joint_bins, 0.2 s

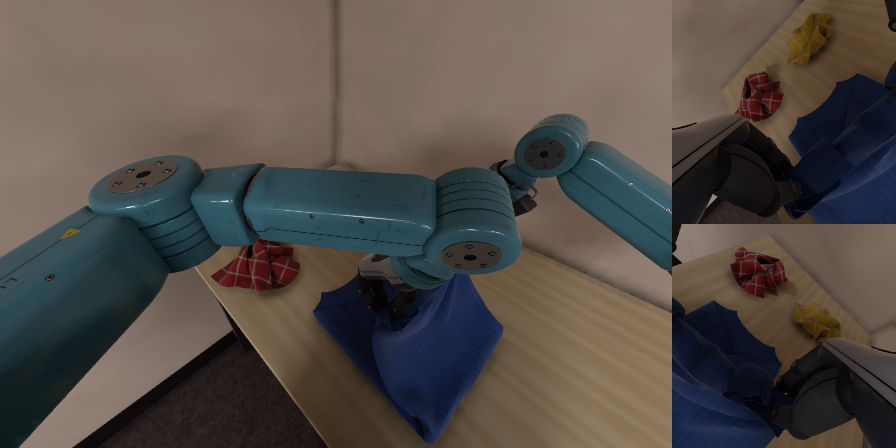R joints 76 48 -53 101 77 -89 3, 514 -231 995, -17 -16 -97, 71 66 -23, 4, tips 17 40 123, 22 59 125, 4 59 125. L joints 100 -9 -85 96 79 -113 143, 377 -82 995, -18 -16 -97, -72 -66 24, 2, tips 16 -40 123, 19 -58 125, 4 -57 124. Torso joints 279. Base. Head 0 40. Camera 164 0 1344, 77 0 -64, 0 -100 0

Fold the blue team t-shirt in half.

127 131 129 131 129 128 128 0 128 128 128 128 128 128 128 128 128 128 125 128 127 129 127 130 1 128 128 128 128 128 128 128 128 128 128 131 131 128 128 128
